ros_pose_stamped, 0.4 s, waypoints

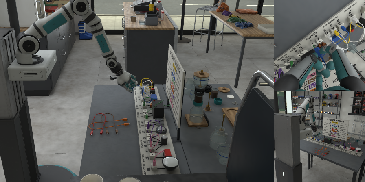R 651 192 144, 52 11 -85, 85 2 52, 38, tips 0 28 99, 12 -2 142, 16 21 108, -16 21 108, -12 -2 142. Base. Camera 561 -1636 1022, 6 90 -44, 100 -6 2
pose: {position: {x: 0.6511, y: 0.1924, z: 0.1441}, orientation: {x: 0.661, y: 0.698, z: 0.228, w: 0.156}}
gripper: {position: 0.0385}
thumb: {thumb_x: 0.0000, thumb_y: 0.0284, thumb_z: 0.0995}
index: {index_x: 0.0121, index_y: -0.0023, index_z: 0.1425}
middle: {middle_x: 0.0156, middle_y: 0.0214, middle_z: 0.1082}
ring: {ring_x: -0.0162, ring_y: 0.0214, ring_z: 0.1083}
little: {little_x: -0.0118, little_y: -0.0021, little_z: 0.1422}
base: {forward: 0.0000, left: 0.0000, turn_left: 0.000}

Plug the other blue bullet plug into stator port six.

pose: {position: {x: 0.7107, y: 0.1973, z: 0.1193}, orientation: {x: 0.631, y: 0.634, z: 0.324, w: 0.308}}
gripper: {position: 0.0384}
thumb: {thumb_x: 0.0000, thumb_y: 0.0283, thumb_z: 0.0995}
index: {index_x: 0.0009, index_y: -0.0019, index_z: 0.1362}
middle: {middle_x: 0.0157, middle_y: 0.0217, middle_z: 0.1087}
ring: {ring_x: -0.0163, ring_y: 0.0219, ring_z: 0.1089}
little: {little_x: -0.0004, little_y: -0.0008, little_z: 0.1351}
